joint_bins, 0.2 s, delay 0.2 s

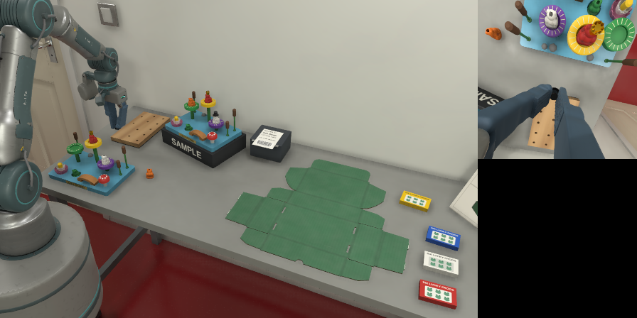R joints -14 28 105 0 46 14, 548 126 120, 1 1 -100, 1 100 1, 11. Torso joints 134. Base. Camera -438 -874 901, 73 37 -57, 45 -89 -1

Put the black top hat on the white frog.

130 109 152 129 123 154 28 128 128 128 128
